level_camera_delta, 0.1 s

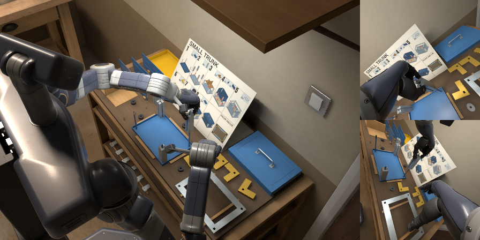R 74 1005 670, 0 100 0, 24 0 97, 96, tips 15 -12 123, 21 106 124, 4 106 125, -13 107 122, -28 104 102. L 35 1004 884, 2 100 0, -82 2 -57, 8, tips 15 -32 124, 15 -64 125, 7 -45 63, -10 -43 56, -22 -42 51. Base. Camera 1222, 0 76 65, 100 0 0

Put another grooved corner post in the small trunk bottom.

R500500500t500500500r500500500 L500506500500500500492t504470486i505530486m500500500r500501500l500500500 B500500500
